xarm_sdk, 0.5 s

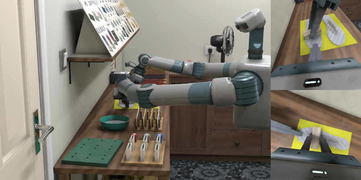R 801 -355 847, 38 20 -90, 45 -89 0, 33. L 765 -276 835, 21 -75 -63, -97 -26 -1, 0. Base. Camera -57 1879 1446, 33 -92 -22, -94 -34 -1
right.set_servo_cartesian([800.7, -354.9, 847.0, -179.7, -25.2, 26.8])
right.set_gripper_position(222)
left.set_servo_cartesian([765.4, -275.7, 834.6, -179.5, -51.3, -75.4])
left.set_gripper_position(0)
base.move(0.0, 0.0, 0.0)

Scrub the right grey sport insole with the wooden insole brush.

right.set_servo_cartesian([792.2, -329.7, 843.6, -180.0, -25.0, 26.8])
right.set_gripper_position(1)
left.set_servo_cartesian([765.0, -274.6, 822.4, -179.8, -49.9, -75.2])
base.move(0.1, 0.0, 0.0)
